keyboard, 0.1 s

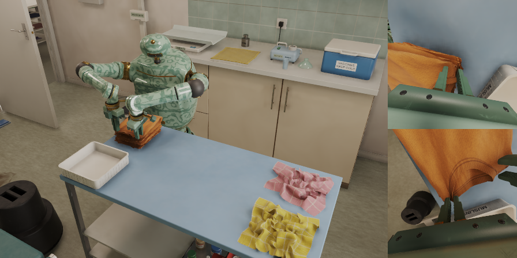R -414 904 1489, 1 100 0, 77 -1 -63, 8. L -292 918 1445, -4 97 23, -47 18 -86, 22. Base. Camera 1001, -1 52 85, 100 2 0

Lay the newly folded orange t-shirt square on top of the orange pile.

R> z3 L> r2 x1
